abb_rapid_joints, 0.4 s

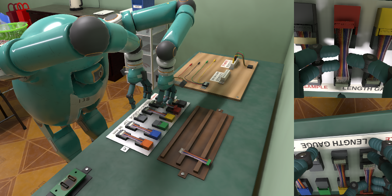R joints 137 20 -93 111 98 -72 26, 315 105 39, 11 -4 -99, -2 100 -4, 76, tips 0 -47 146, 12 46 147, -12 46 146. L joints 119 71 -95 127 -87 72 -5, 407 158 19, 0 0 -100, 7 -100 0, 8, tips 0 13 129, 12 -12 131, -12 -12 131. Torso joints 381. Base. Camera 804 -480 532, -52 67 -54, 81 59 -4
T_ROB_R: MoveAbsJ [137.3,19.6,-92.8,110.8,97.9,-71.8,26.5], vmax, fine, tool0;
T_ROB_R: g_MoveTo 76.0;
T_ROB_R: Set_thumb [0.0,-47.2,145.6];
T_ROB_R: Set_index [11.5,46.0,146.7];
T_ROB_R: Set_middle [-11.5,45.7,146.3];
T_ROB_L: MoveAbsJ [118.9,70.5,-94.6,127.3,-87.3,71.8,-4.7], vmax, fine, tool0;
T_ROB_L: g_MoveTo 8.2;
T_ROB_L: Set_thumb [0.0,13.2,129.4];
T_ROB_L: Set_index [11.5,-12.4,130.8];
T_ROB_L: Set_middle [-11.5,-11.7,130.7];
Set_torso [380.6];
Set_base [0.0,0.0,0.0];

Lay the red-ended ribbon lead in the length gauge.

T_ROB_R: MoveAbsJ [137.2,19.8,-93.0,111.0,97.7,-71.7,26.5], vmax, fine, tool0;
T_ROB_R: g_MoveTo 76.3;
T_ROB_R: Set_index [11.5,45.9,146.8];
T_ROB_R: Set_middle [-11.5,45.8,146.2];
T_ROB_L: MoveAbsJ [118.8,70.4,-94.5,127.9,-87.5,71.8,-5.0], vmax, fine, tool0;
T_ROB_L: g_MoveTo 0.0;
T_ROB_L: Set_thumb [0.0,11.2,128.0];
T_ROB_L: Set_index [11.5,-10.3,129.6];
T_ROB_L: Set_middle [-11.5,-9.9,129.7];
Set_base [0.1,0.0,0.0];
